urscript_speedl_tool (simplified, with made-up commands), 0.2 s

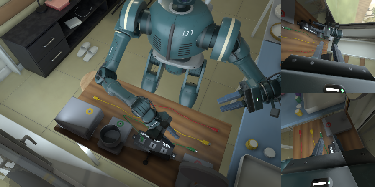R 110 800 298, 63 68 -38, -51 0 -86, 33. L 270 624 362, -90 41 -11, -43 -86 28, 32. Base. Camera 936, -3 83 55, 100 3 0

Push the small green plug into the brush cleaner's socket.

right: speedl(in_tool([0.016, -0.104, 0.218, 0.11, -0.01, -0.12]), a=5)
right: rq_move(179)
left: speedl(in_tool([0.000, 0.000, 0.000, 0.00, 0.00, 0.00]), a=5)
left: rq_move(182)
set_base([0.000, 0.000, 0.00])
